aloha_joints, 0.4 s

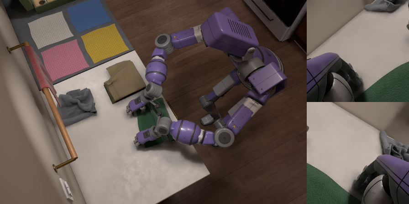R joints 95 28 -76 87 34 -76 74, 630 -94 817, 1 3 -100, 97 -22 0, 40, tips 15 19 124, 21 74 125, 4 75 125, -13 75 122. L joints 96 25 -72 74 46 -58 39, 666 67 817, -1 -3 -100, -97 23 0, 40, tips 15 -20 124, 21 -74 125, 4 -74 125, -12 -75 121. Torso joints 375. Base. Camera 865 578 2415, -20 -39 -90, -89 46 0
[1.670, 0.431, -1.259, 1.284, 0.803, -1.020, 0.678, 0.41, 0.015, -0.020, 0.124, 0.021, -0.074, 0.125, 0.004, -0.074, 0.125, -0.012, -0.075, 0.121, 1.666, 0.490, -1.332, 1.513, 0.586, -1.329, 1.289, 0.42, 0.015, 0.019, 0.124, 0.021, 0.074, 0.125, 0.004, 0.075, 0.125, -0.013, 0.075, 0.122, 0.375, 0.000, 0.000, 0.000]

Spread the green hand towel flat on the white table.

[1.673, 0.417, -1.258, 1.259, 0.806, -1.013, 0.667, 0.29, 0.015, -0.027, 0.124, 0.021, -0.068, 0.125, 0.004, -0.069, 0.125, -0.012, -0.069, 0.121, 1.667, 0.485, -1.330, 1.494, 0.587, -1.318, 1.280, 0.28, 0.015, 0.026, 0.125, 0.021, 0.067, 0.125, 0.004, 0.067, 0.125, -0.013, 0.066, 0.122, 0.375, 0.000, 0.000, 0.000]
